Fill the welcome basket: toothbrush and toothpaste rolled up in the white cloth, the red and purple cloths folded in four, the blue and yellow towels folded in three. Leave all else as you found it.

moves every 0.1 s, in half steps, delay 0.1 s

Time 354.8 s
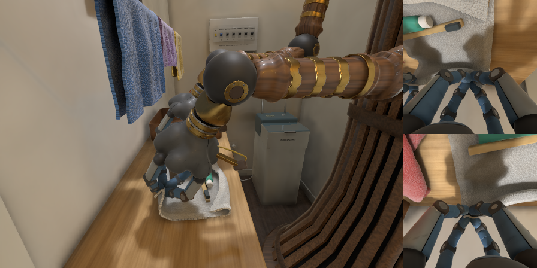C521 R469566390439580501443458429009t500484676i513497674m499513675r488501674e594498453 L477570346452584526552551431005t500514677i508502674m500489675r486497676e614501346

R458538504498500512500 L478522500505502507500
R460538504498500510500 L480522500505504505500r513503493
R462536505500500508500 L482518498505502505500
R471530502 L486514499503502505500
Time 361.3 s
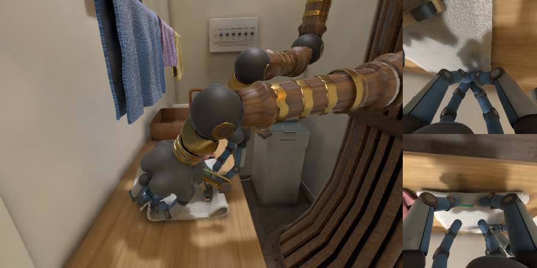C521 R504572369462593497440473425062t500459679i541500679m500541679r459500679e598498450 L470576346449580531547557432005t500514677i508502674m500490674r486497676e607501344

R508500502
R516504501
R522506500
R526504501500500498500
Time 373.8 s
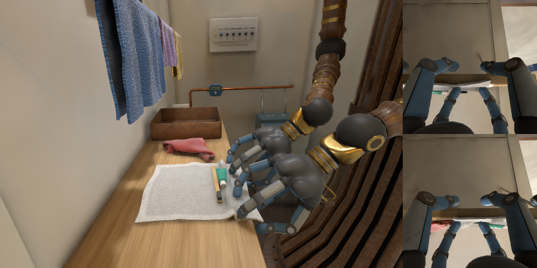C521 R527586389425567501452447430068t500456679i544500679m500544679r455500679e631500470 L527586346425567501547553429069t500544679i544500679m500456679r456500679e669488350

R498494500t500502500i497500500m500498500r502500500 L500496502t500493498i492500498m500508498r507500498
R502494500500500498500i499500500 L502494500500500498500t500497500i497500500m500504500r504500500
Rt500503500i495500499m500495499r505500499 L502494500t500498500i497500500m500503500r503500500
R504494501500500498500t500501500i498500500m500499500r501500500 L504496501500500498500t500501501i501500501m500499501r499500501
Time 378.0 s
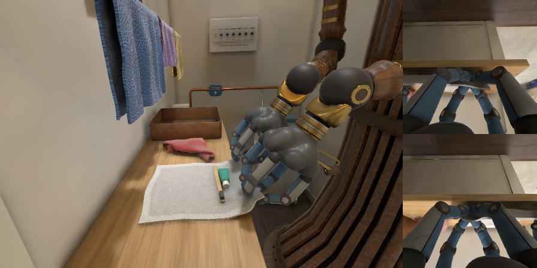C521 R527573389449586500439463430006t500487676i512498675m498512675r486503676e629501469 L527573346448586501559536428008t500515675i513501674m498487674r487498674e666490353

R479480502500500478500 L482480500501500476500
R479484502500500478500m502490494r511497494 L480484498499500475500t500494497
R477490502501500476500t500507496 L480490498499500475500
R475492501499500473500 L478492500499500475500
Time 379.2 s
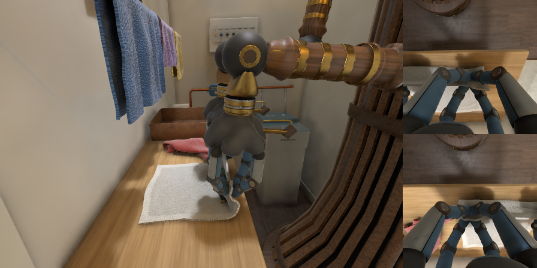C521 R513572389499600500429499430006t500486676i512498675m498512675r487503675e598499454 L513572346498600500569502428008t500515676i513502674m499487674r487497674e621501348

R479508504500500482500 L482508500500500480500t500493496
R481508502499500484500 L484508501499500484500
R487506504500500488500 L488506500498500487500
R491504504500500492500 L492504498500500490500i491498495
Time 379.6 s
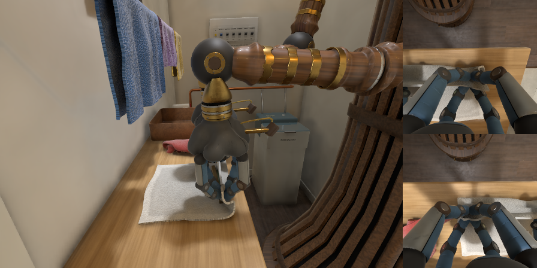C521 R510574389510600500429507430006t500486676i512498675m498512675r487503675e588496450 L510574346509600500569493428008t500515676i513502674m499487674r488497674e609501346

Lm501508496
hold
L502498500
hold
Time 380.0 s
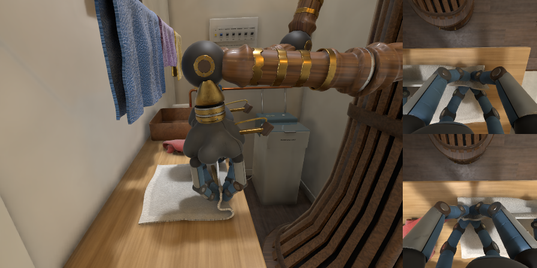C521 R509574389511599499429507430006t500486676i512498675m498512675r487503675e587496450 L510574346511599500569493428008t500515676i513502675m499488674r488497674e607501346

hold
R497498504 L498498500
R495498503t500504498i494502497m502494497r506497497 L496498501498498502500t500497498i496498497m501504498r504503498
R493498503502502502500t500494500i506502501m502505501r495497501 L494498501t500505501i506498502m501494502r494503503
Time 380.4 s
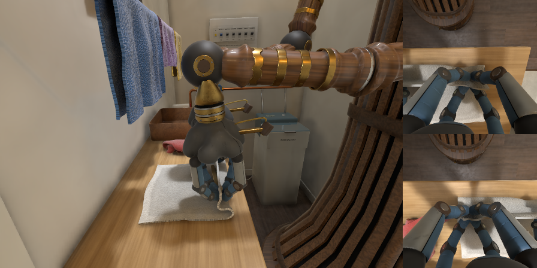C521 R509574389511599499429507430007t500486677i512498675m498512675r487503675e586496450 L509574346510599500569492428008t500515676i513502675m499487674r487497674e607501346

R491496502t500493502i509502503m502509503r492497503 L492498500500500502500t500508503i510498504m501490505r490503505
R491496502502500502500t500487502i515502503m502515503r486498503 L492496500t500513502i515498504m501484504r483502505
R491498502499500504500t500493502i509501503m501509503r492499503 L493496503500500502500t500506502i509499503m501491503r491501503
R492498500499500504500t500492501i509500502m500509502r491500502 L495498503t500507500i512499502m500491501r491500501
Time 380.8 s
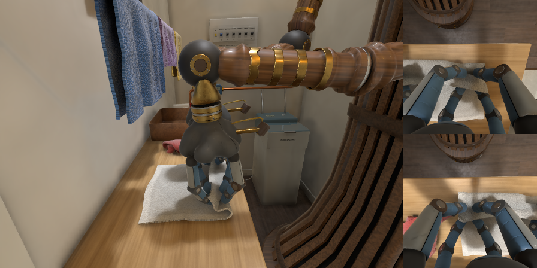C521 R507574389509600500428507430031t500474679i525500678m500525678r475500678e586495449 L507573346509600499570493429033t500527679i526500679m500474679r474500679e605501346

R494498501t500497501i504500501m500503501r496500501 L495498503500500502500t500502500i508500501m500497500r497500500
R496498501t500493500i508500500m500508500r492500500 L496498501499500504500t500507500i513500501m500493500r493500500
R496498501500500502500t500499500i502500500m500502500r498500500 L496498501t500502500i507500500m500498500r498500500
R496498501t500494500i506500500m500506500r494500500 L496498501t500507500i510500500m500493500r493500500
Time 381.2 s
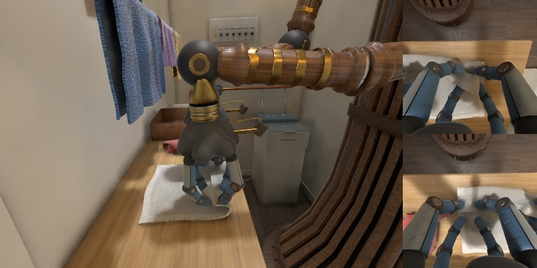C521 R505574389508600500428506430043t500469679i531500679m500531679r469500679e585495449 L506573346508600499570494429044t500532679i537500679m500468679r468500679e605501346

R498498502500500502500t500498500i502500500m500502500r498500500 L496496501500500502500t500503500i505500500m500497500r497500500
R495498503t500493500i507500500m500507500r493500500 L496496501t500508500i509500499m500492500r492500500
R495498503500500502500t500499500i502500500m500502500r498500500 L496498501500500502500t500503500i503500500m500496500r496500500
R494498501t500494500i506500500m500506500r493500500 L495498503502500502500t500507500i503500500m500492500r492500500
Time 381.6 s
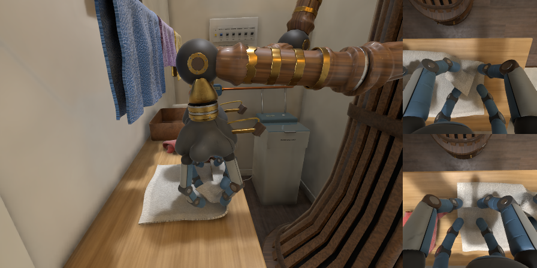C521 R503574389507600500428505430053t500463679i536500679m500536679r464500679e584495449 L504573346507600499570495429057t500539679i544500679m500462679r462500679e604501345

R494498501501500504500t500498500i502500500m500502500r498500500 L495496503501500504500t500503500i498500500m500496500r496500500
R491498502t500493500i507500500m500507500r493500500 L494494501499500504500t500505500i501500500m500495500r495500500
R491498502499500506500t500499500i502500500m500502500r498500500 L492494500499500506500i500499500
R489496502498500508500t500494500i506500500m500507500r494500500 L487494502500500508500t500503500i502500500m500497500r497500500
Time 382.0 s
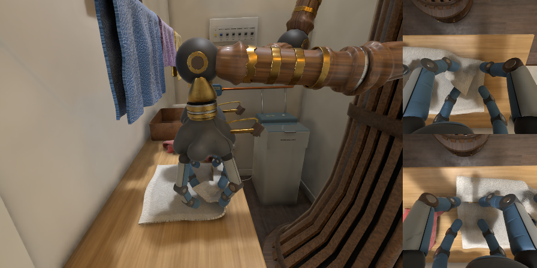C521 R501574389504600500428503430063t500458679i541500679m500541679r459500679e584495449 L502573346504600499570497429068t500544679i545500679m500456679r457500679e604501345

R489494502500500508500t500498500i502500500m500502500r498500500 L487492502500500508500t500502500m500497500r497500500
R487494502500500508500t500495500i505500500m500505500r495500500 L489492502500500508500t500502500i502500500
R487492502500500510500 L487492502500500508500
R487488502500500510500 L485488501500500510500
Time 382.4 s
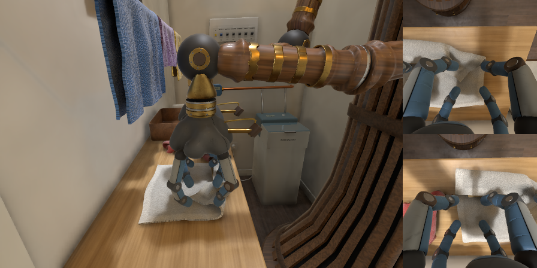C521 R498572389497600500428498430072t500454679i546500679m500546679r454500679e585495449 L499571346497600500570502429073t500546679i546500679m500454679r454500679e605501346

R487482502500500510500 L485484503500500510500
R487480502500500510500 L485484503498500510500
R489482502500500508500 L489486502498500508500
R496488501 L496492501
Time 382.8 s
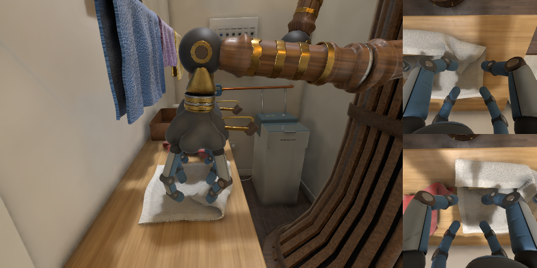C521 R495569389490600501429494430074t500453679i547500679m500547679r453500679e586496450 L495568346491600499570506428073t500546679i547500679m500454679r454500679e606501346

R500494502500500502500
L500498502500500502500
hold
hold
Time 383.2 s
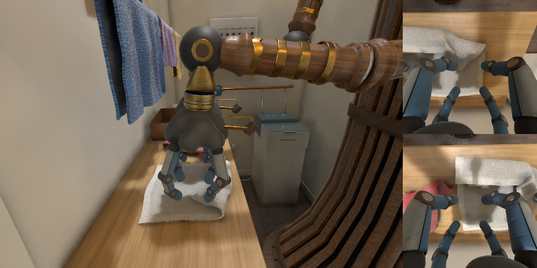C521 R494568389490599500429493430074t500453679i547500679m500547679r453500679e586496450 L495568346490599499570507429073t500546679i547500679m500454679r454500679e606501346

L494502499497500505500
L486508499492498509500
L482512498490498510500
L480514498489498512500
